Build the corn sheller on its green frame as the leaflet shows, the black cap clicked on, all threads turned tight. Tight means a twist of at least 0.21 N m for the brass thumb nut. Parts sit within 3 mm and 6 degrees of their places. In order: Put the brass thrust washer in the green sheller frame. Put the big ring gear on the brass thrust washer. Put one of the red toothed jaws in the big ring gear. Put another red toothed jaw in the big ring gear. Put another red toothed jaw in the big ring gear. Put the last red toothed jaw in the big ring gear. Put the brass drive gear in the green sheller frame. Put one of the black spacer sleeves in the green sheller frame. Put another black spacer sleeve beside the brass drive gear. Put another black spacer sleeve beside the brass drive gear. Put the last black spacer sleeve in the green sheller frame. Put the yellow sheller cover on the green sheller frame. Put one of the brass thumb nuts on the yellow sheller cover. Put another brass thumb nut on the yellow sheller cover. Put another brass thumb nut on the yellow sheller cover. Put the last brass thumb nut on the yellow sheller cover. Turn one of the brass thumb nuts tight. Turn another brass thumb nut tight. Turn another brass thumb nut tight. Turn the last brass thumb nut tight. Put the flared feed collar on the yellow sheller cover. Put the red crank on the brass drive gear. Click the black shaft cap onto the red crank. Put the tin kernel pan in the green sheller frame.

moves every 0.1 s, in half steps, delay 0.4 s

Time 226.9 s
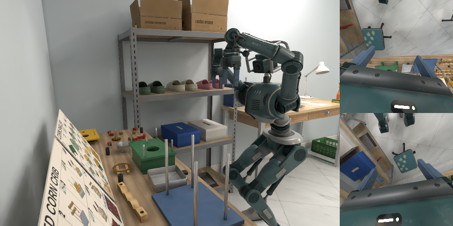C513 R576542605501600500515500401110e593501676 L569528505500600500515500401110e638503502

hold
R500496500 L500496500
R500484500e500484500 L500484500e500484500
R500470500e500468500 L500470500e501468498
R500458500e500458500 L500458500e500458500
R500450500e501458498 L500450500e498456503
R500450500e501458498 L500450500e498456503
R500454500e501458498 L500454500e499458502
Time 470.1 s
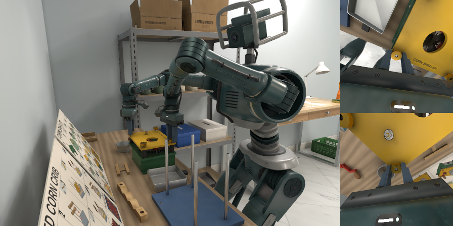C513 R450586508501600500483500401027e496522566 L500586477500600500448500585026e516496412

R499500502500608500500 L499500502502608501500
R499500502500610500500e499490497 L499500502502610501500
R499500502501610498500 L499500502500610500500
R499500502501608498500 L499500502500608500500
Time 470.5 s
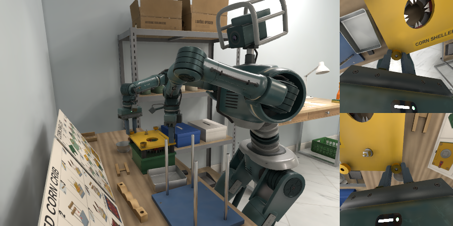C513 R450586508501600499416501446027e497521566 L500586477500600500527500596026e514502409

R499500502501608498500 L499500502502608501500
R501500503501608498500 L499500502502608501500
R501500503501610498500 L499500502500610500500e498512496
R501500503501608498500e499488495 L499500502500608500500
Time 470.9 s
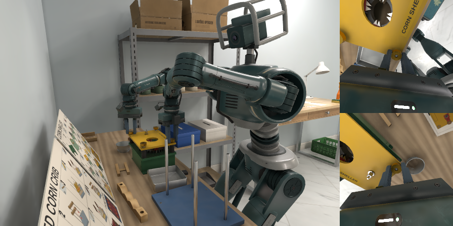C513 R450586508501600499403501525027e497520566 L500586477500600500589500545026e513506407

R502500501501608498500 L499500502500608500500
R500500500500610500500 L500500500499610502500
R497502501500610500500 L500500500499610502500
R499502502500612500500 L499500502500612500500
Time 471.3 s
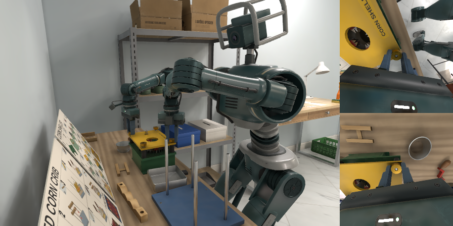C513 R450586508501600500452501588027e497519566 L500586477501600500594500466026e512510405

R499502502501610498500e500488496 L499500502500612500500e499508497
R499500502501612498500 L499500502500614500500
R500500500500604500500 L502500501500604500500
R500500500500564500500 L502500501500564500500
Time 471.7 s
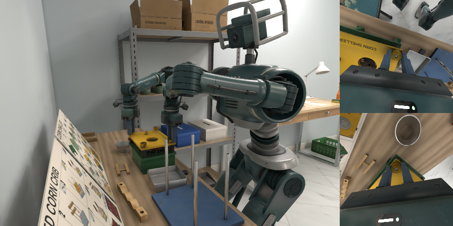C513 R450586508501600500531500595027e497517565 L500586477500600500540500408027e511513405

R500500500500524500500
L499500502500506500500
hold
hold
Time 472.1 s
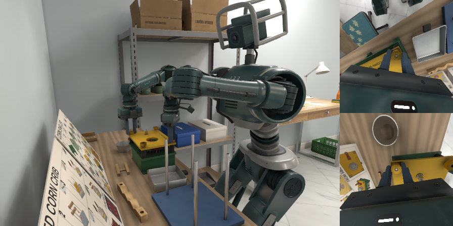C513 R450587508500600500588500548027e497515565 L500586477500600500466500406027e511516404

R500500500500502500511 L500500500502502501511
hold
hold
hold
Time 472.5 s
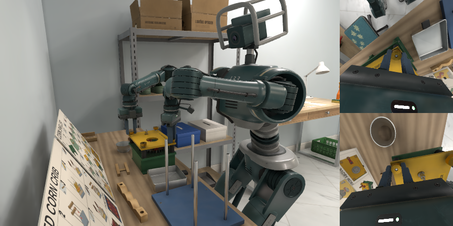C513 R450587508501600500590499544026e497515565 L500586477500600500461500408027e511516404

hold
hold
R500496500 L500496500
R500470500 L500470500
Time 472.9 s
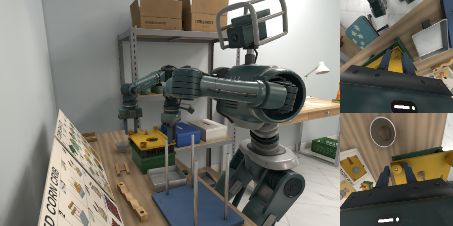C513 R450587508501600500590499543037e497515565 L500586477500600500461500408034e511516404

R505442503 L497440498
R526430511500494500500 L480426490500496500500
R551436523500490500500 L457432482500490500500
R573460534500486500500 L431460468500486500500
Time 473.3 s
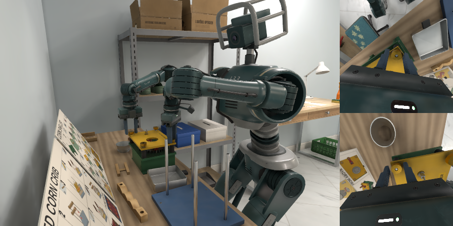C513 R450586508501600500590499543037e497515565 L500585477500600500461500408038e511516404

R589486541500482500500 L412488460500484500500e504500486
R596500543501480498500 L402504453500480500500e499508495
R591510543501480498500 L406512458499482502500e496512502
R565540532501486498500 L431542468499486502500
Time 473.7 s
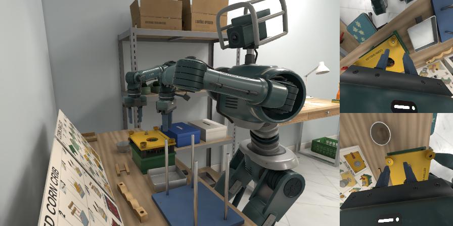C513 R458572512500600500588500548037e501509570 L494570474500600501465501406038e513510402

R535568516501494498500 L462568482499492502500
R515566506e500518504 L482566491
R506546501500498500500 L494548499
R501522498 L502522501
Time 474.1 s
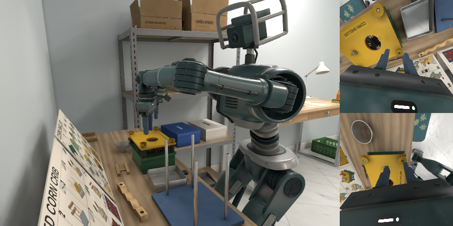C513 R477572520500600500580500560037e512510585 L474572464500600500478500402038e513511400

R500508500
L500500500
hold
R500500500500494500500 L500500500500492500500
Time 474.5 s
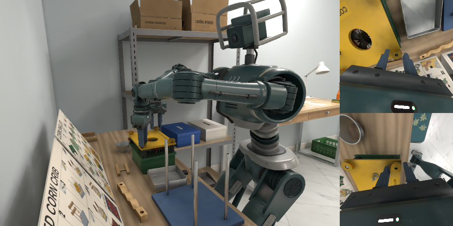C513 R480584522500600500579500562037e513514588 L470584463500600500480500402038e512518401

R500500500500458500500 L500500500502456501500
R500500500500420500500 L500500500503416499500
R500500500501402498500 L500500500501396498500
R500500500501398498500e498498499 L500500500500392500500
R500500500500400500500 L500500500502394501500
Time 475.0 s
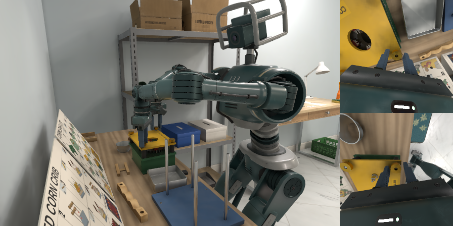C513 R480585522500600500578500563037e513515588 L470585463499600500482500402038e512518401

R500500500500400500500 L500500500502394501500
R500500500502400501500 L500500500501394498500e501486505
R500500500500400500500 L499500502501394498500
R500500500500400500500e502496501 L498498499502394501500
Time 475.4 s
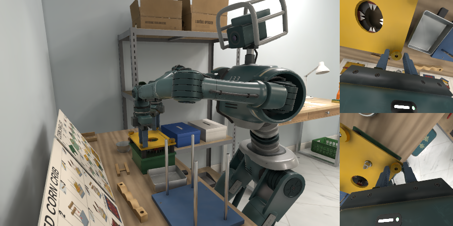C513 R480585522501600501522499598037e513515588 L470585463499600500551500414038e512517401

R500500500500400500500 L500500500502394501500
R500500500500398500500 L501500498500392500500
R500500500500400500500 L500500500501394498500
R500500500500400500500 L500500500503394499500e501480510
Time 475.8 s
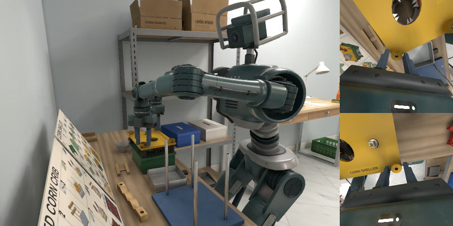C513 R480585522500600501448499585037e513516588 L470585463499600500597501477038e512514402

R500500500500398500500 L500500500502394501500
R500500500502400501500e500496500 L500498500500394500500
R499500502502400501500 L500500500500394500500
R498500499500400500500 L500500500500394500500
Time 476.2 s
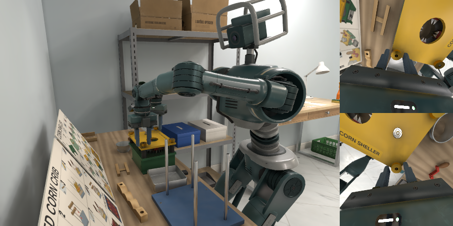C513 R480585522500600501403500526037e513517588 L470585463499600500584501554038e512512403

R500500500501406498500 L502502501501400498500
R500500500500442500500 L500500500502438501500
R500500500500478500500
L498500499500498500500
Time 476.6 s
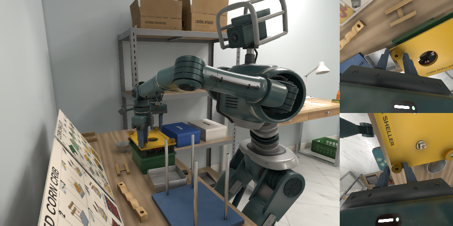C513 R480585522499600501412500452037e513517588 L470584463499600499519501598038e513508405

R500500500500500500477 L500500500498500499476
hold
hold
hold
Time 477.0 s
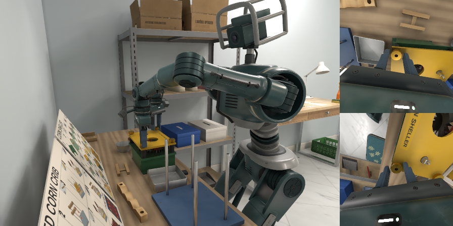C513 R480585522500600500442500418037e513518588 L470585463499600500472500596038e513506405

R500500500500508500500 L500500500500508500500
R500500500500544500500e499492497 L500500500500544500500
R500500500500582500500 L500500500500580500500
R500500500500596500500 L500500500500596500500
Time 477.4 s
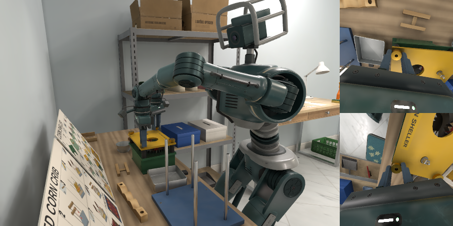C513 R480585522500600500442500418027e513518588 L470585463500600499471501596027e513506406

R500500500500600500500 L500500500500602500500
R500500500500600500500e500494500 L500500500500602500500
R502500501499602502500 L500500500500600500500
R502500501499602502500 L500500500497602501500
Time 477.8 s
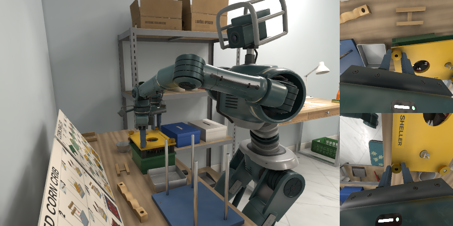C513 R480585522500600501420500440027e513517588 L470585463499600499502501600027e513508405

R502500501498602499500e502496501 L500500500497602501500
R502500501498602499500 L500500500499600502500
R502500501500600500500 L500500500499600502500
R502500501500600500500 L499500502499602502500
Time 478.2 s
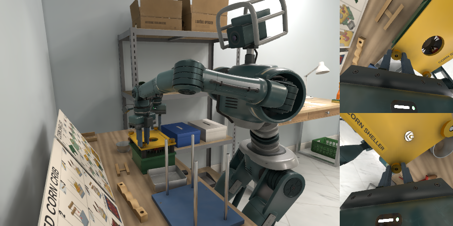C513 R480585522500600501401500513027e513516588 L470585463499600500571500570027e512511403

R502500501500602500500e501494498 L499500502499602502500e498504499
R502500501500602500500 L499500502499600502500
R502500501500600500500 L500500500499600502500
R502500501498602499500 L500500500499602502500
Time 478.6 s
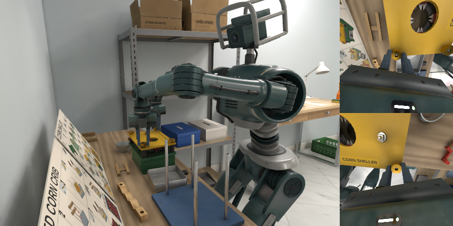C513 R480585522500600501438500578027e513516588 L470585463499600500600501501027e512514402

R502500501498602499500e501494498 L499500502499604502500
R502500501500600500500 L499500502500602500500
R502500501500602500500 L499500502500600500500
R500500500498602499500 L500500500499600502500
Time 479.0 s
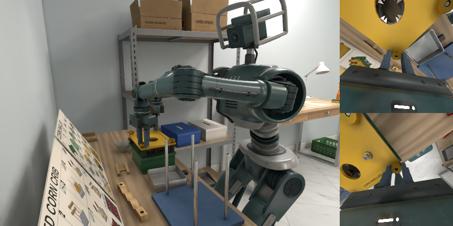C513 R480585522500600501509499600027e513516588 L470585463499600500573501432027e512516401

R500500500498602499500e500494500 L500500500499602502500e499502502
R500500500499602502500 L500500500497602501500
R500500500500594500500 L499500502497594501500
R500500500500560500500 L499500502497560501500
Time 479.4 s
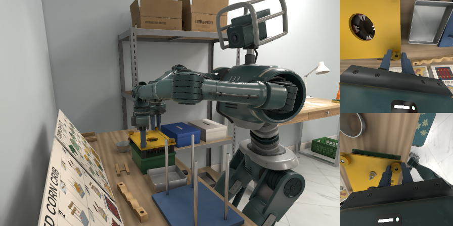C513 R480585522500600501576499565027e513515588 L470585463500600501504501400027e512519401

L499500502500522500500
hold
hold
R500500500500500500510 L500500500500498500510
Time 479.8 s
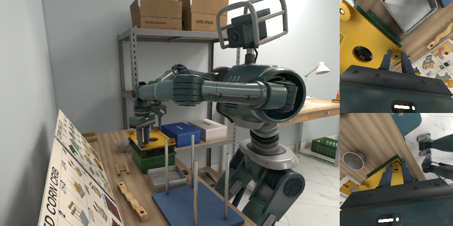C513 R480585522500600500600500496027e513514587 L470585463500600500436500424027e511520400

R500500500500500500509
hold
hold
R500500500500492500500 L500500500500492500500
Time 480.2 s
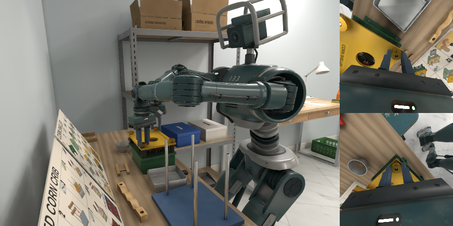C513 R480585522500600500599500487027e513514587 L470585463500600500428500430027e511520401

R500500500500454500500 L500500500500454500500
R500500500500414500500e502498501 L500500500500414500500
R500500500500396500500 L500500500500396500500
R500500500500392500500 L500500500500392500500e501488503
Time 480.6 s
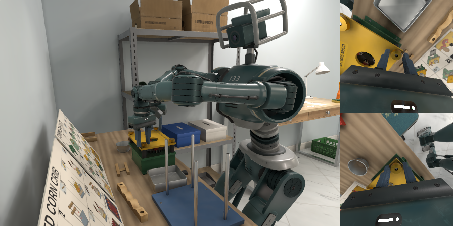C513 R480585522500600500599500487036e513514587 L470585463500600500429500430037e511520401

R500500500500392500500 L500500500500392500500
R500500500500392500500 L500500500500392500500
R500500500500392500500 L500500500501392498500
R500500500500390500500e502496501 L500500500501390498500
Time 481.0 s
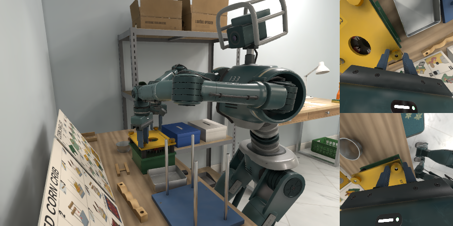C513 R480585522500600500592500540036e513515587 L470585463500600500475500403037e511519401

R500500500500392500500 L500500500500392500500e501484505
R500500500502390501500 L502500501500390500500
R500500500502392501500 L502500501500390500500
R502500501500392500500 L500500500500392500500
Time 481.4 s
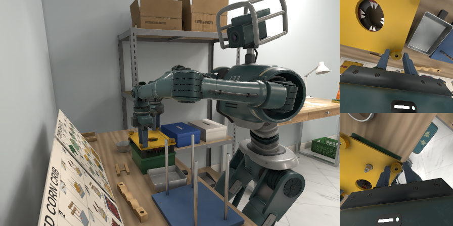C513 R480585522501600500533500594036e513516588 L470585463500600500554500416037e511517401

R500500500500392500500 L500500500500392500500
R500500500500390500500e500498500 L500500500500390500500
R500500500500392500500 L500500500500392500500
R500500500500392500500 L500500500501392498500
